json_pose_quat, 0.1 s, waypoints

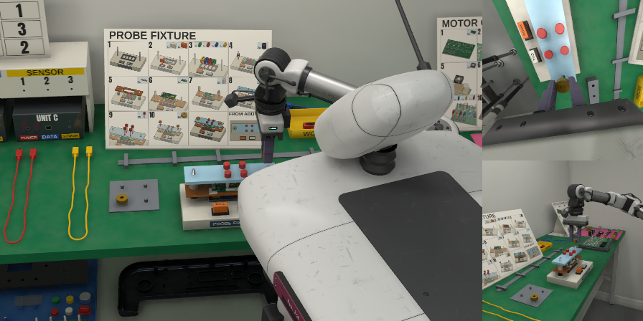R 683 -59 142, 0 0 -100, 96 -27 0, 24. Camera -642 568 1205, 74 -32 -60, -37 -93 3
{"arm": {"position": [0.683, -0.059, 0.142], "rotation": [0.002, -0.797, -0.604, -0.001], "gripper": 0.024}}

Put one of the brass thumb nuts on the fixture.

{"arm": {"position": [0.681, -0.063, 0.130], "rotation": [0.002, -0.797, -0.604, 0.000], "gripper": 0.018}}
